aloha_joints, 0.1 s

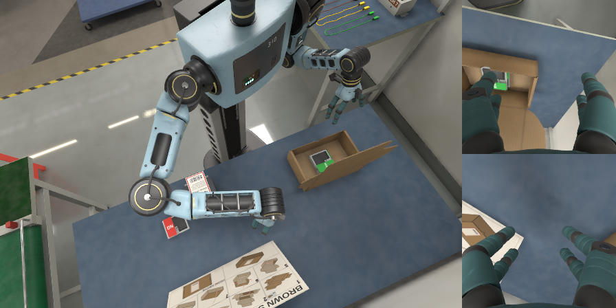R joints 62 62 -82 113 71 -79 -57, 417 -245 932, 0 0 -100, -33 94 0, 64, tips 19 -40 131, 19 40 131, -19 40 131, -19 -40 131. L joints -16 9 5 144 13 -112 -95, 342 259 965, 27 -4 -96, 18 98 1, 112, tips 19 66 132, 19 -66 131, -19 -66 131, -19 66 131. Torso joints 796. Base. Camera 482 -384 1811, -33 22 -92, 67 74 -7
[-0.282, 0.156, 0.085, 2.507, 0.229, -1.949, -1.650, 1.00, 0.019, 0.066, 0.132, 0.019, -0.066, 0.131, -0.019, -0.066, 0.131, -0.019, 0.066, 0.131, 1.088, 1.081, -1.438, 1.967, 1.244, -1.384, -1.003, 0.57, 0.019, -0.040, 0.131, 0.019, 0.040, 0.131, -0.019, 0.040, 0.131, -0.019, -0.040, 0.131, 0.796, 0.000, 0.000, 0.000]

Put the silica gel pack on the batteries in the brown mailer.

[-0.283, 0.156, 0.079, 2.511, 0.224, -1.950, -1.647, 1.00, 0.019, 0.066, 0.132, 0.019, -0.066, 0.131, -0.019, -0.066, 0.131, -0.019, 0.066, 0.131, 1.086, 1.087, -1.438, 1.969, 1.245, -1.381, -1.006, 0.57, 0.019, -0.040, 0.131, 0.019, 0.040, 0.131, -0.019, 0.040, 0.132, -0.019, -0.040, 0.131, 0.796, -0.013, -0.037, 0.000]
